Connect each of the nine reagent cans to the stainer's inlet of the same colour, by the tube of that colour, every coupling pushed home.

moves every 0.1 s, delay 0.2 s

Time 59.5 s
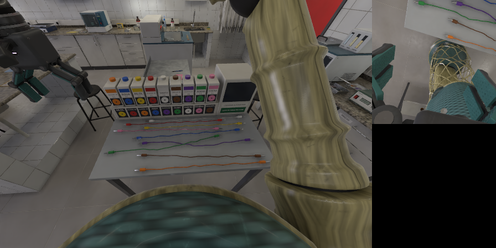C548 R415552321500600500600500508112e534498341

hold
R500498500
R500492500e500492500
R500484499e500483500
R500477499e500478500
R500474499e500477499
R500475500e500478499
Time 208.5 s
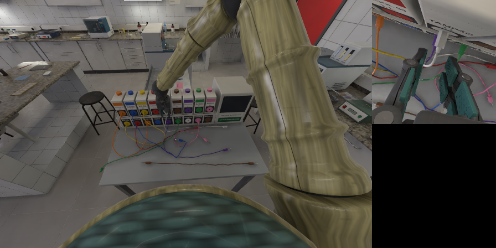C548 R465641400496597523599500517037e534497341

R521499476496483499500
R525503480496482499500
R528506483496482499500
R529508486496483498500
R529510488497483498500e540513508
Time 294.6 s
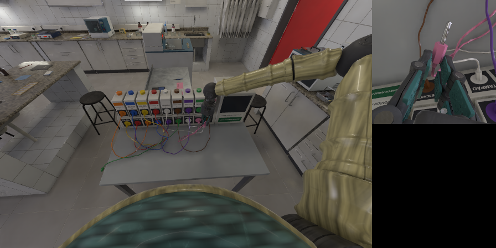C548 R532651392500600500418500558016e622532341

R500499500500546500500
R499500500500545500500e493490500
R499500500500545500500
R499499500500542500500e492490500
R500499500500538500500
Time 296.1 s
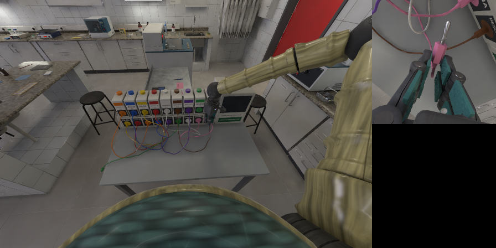C548 R538650394500600500580500560016e617520338

R508499506500518500500e499496498
R507499507501517500500e498497499
R506499508501517500500e497497500
R505500509500517500500e495497502
R503501510500517500500e494498503
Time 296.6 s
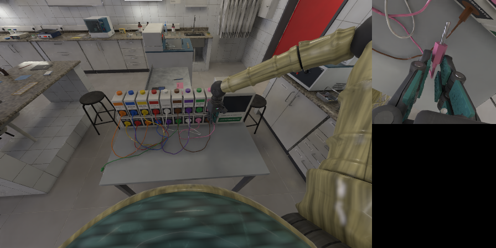C548 R543650397500600501596500529016e617518337

R502501511500516499500e493499503
R501501514500510499500
R500501517
R500501512
R500500504501500500500
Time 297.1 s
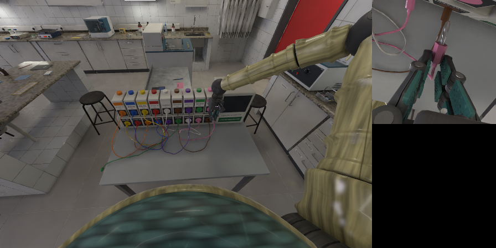C548 R544650405500600501600499507016e613518340

hold
hold
hold
hold
hold
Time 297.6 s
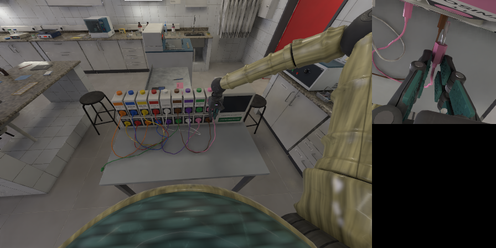C548 R544650406500600502600499507016e613518340

hold
R499501504
R499502509499500501500
R500502512
R500501512
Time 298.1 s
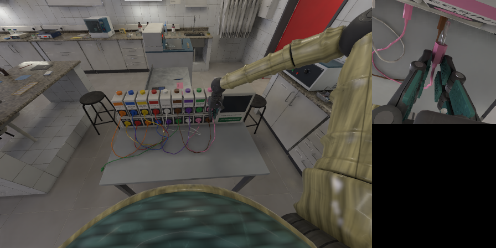C548 R544651408500600500600500507016e613520341

R499499512502500500500
R498500511504500500500e498501502
R499501507509500500500e499494498
R499502507514500501500e498486494
R499502508516501501500e495481492
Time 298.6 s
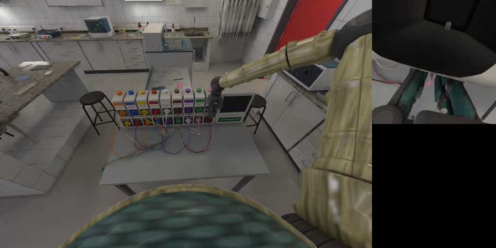C548 R544652412500600508600500508017e611521343

R499502509516501502500
R499499514510500502500
R498497520505500501500
R498498524
R498498523
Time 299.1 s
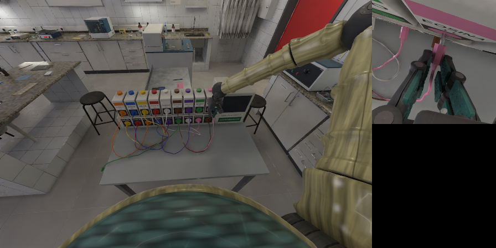C548 R544652415498597522600500507016e609515340

R498498518
hold
hold
R499498509
R500498504
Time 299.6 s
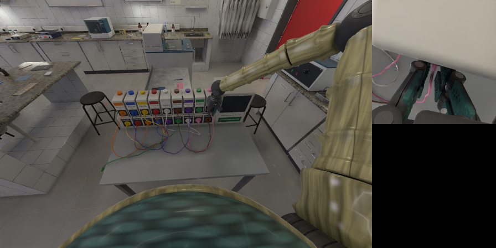C548 R543652417498598522600500507016e608516342

R500498501e501496497
R499498500503500500516
hold
hold
hold
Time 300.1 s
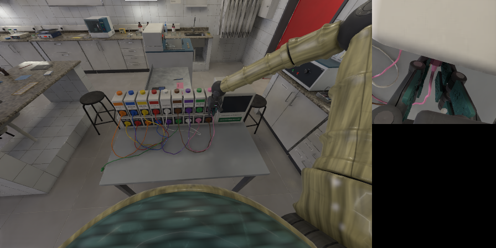C548 R543652416498597524600500507032e608515340

R500498498
R501488493
R501477485500499500500
R499472471499496500500e516481478
R495475460498492500508e519483476
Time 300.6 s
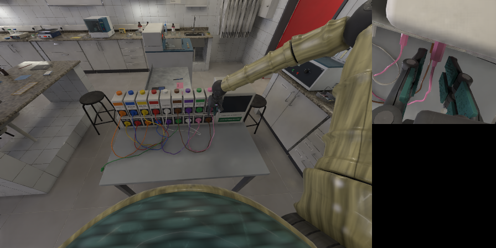C548 R544647413498597525600500508032e610510336

R480486460498487500500e507487486
R464497466498485500500e491493501
R453505474497484499500e479499512
R449508479497484499500e473503518
R449509480498485499500e470505520
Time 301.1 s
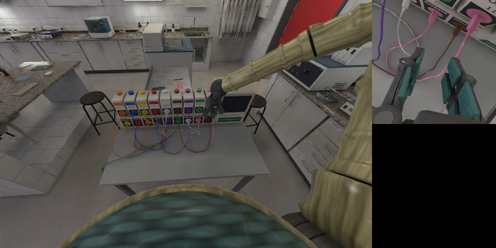C548 R528641393493598520594500534040e610504332

R450509481498485500500e469506520
R449509482498484500500e468508520
R448509483498484499500e466509519
R449509483498484499500e465510518
R449509483498484500500e465511518
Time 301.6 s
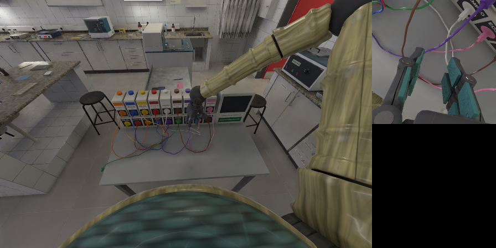C548 R502646384490598514582500557040e591507343

R450509482499485500500e463511517
R450509482499485499500e462513516
R449509483498484499500e461513514
R449509483498484499500e460515513
R450509482499485499500e460516512
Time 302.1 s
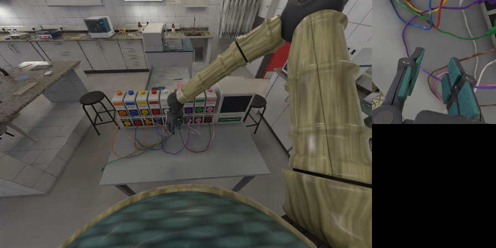C548 R475651374489599508561500579040e569514352

R450509482499485499500e460517511
R450509483500484499500e459518509
R450510482500484498500e458519507
R450509482499485498500e457519505
R450509482499485499500e457520504
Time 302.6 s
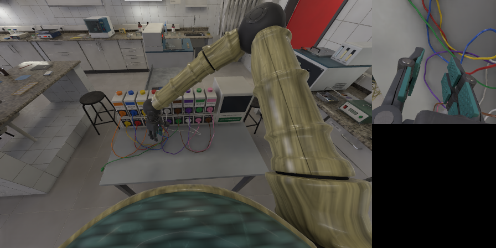C548 R447656364491600503535500594040e546523358

R450509483500485499500e458520502
R450509483500484499500e456521500
R450509482500484498500e456522498
R450509482500485498500e455522495
R450509482500485499500e456523493
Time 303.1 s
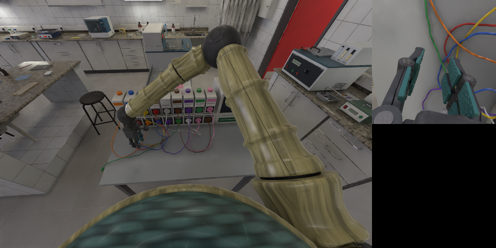C548 R419662354495600500506501600040e521535358

R450509483500485499500e456524491
R450509483501485499500e456524489
R450511483501484499500e458528488
R451515483501484499500e463543491
R456520485501486499500e470557494
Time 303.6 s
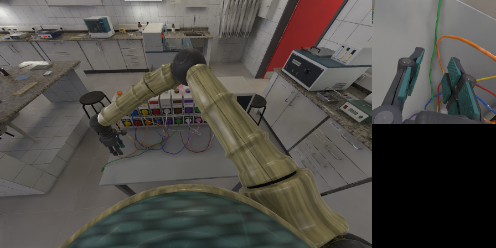C548 R389668344499600499473501596040e497549353

R471522490501491499500e480547495
R487521496e491533498
R496512499e501517501
Re502505501
hold
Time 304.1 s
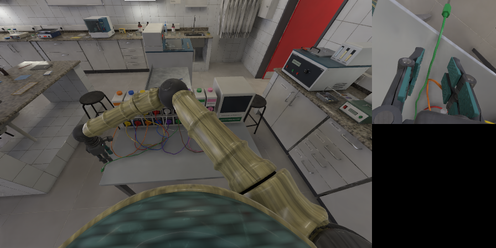C548 R378677340501600499463501593040e488571350

hold
hold
hold
hold
hold
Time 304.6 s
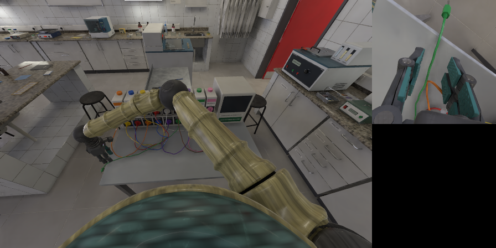C548 R378677340500600499463501593040e488571351

hold
hold
hold
R498507498500502500478
R496514497500504500500
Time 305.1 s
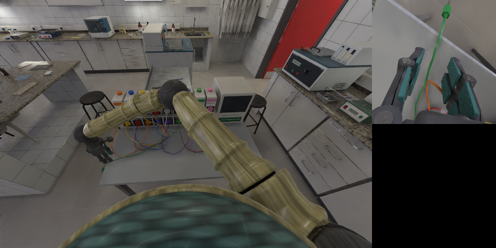C548 R378677340500600500463500593040e488571351

R495517496501504500500
R496517497501504501500
R498518499
R500519500500501500500e511544505
R501515500
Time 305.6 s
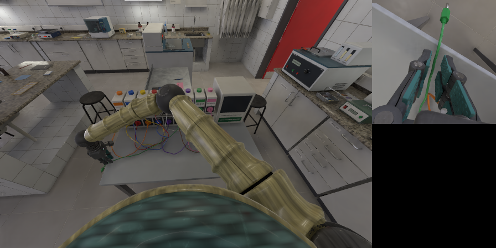C548 R376685339499600500469500595018e485576349

R501510501
hold
hold
R500500500500500500482
hold
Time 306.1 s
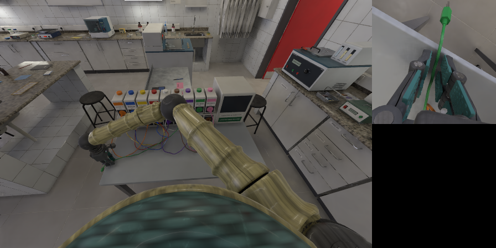C548 R376690338500600500469500595018e487586350

hold
hold
R500498499
R501493499
R503486499e507493504
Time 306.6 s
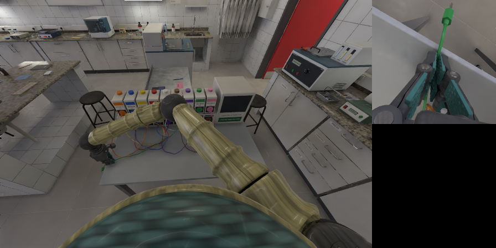C548 R376690338500600500469500595004e487586350

R505478499e510489506
R508473498500501500500
R513472497
R518476496500501500500
R523484496499501500500e521487511
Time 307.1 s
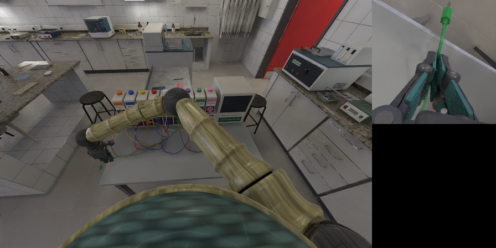C548 R381677337499600501470499595004e492577353

R528492496499502499500e523492513
R530500497e525494511
R530506497500501500500e523497510
R528512497e522501509
R526517498499501499500e518504507
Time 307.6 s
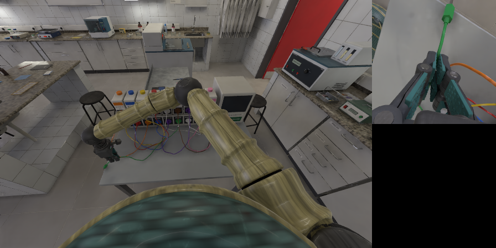C548 R394675335499600501473499596004e504572359

R524520499499502499500e516506506
R523521499e515509506
R522522498500501500500e514508505
R521521499500501500500e513508504
R517514500e511504504
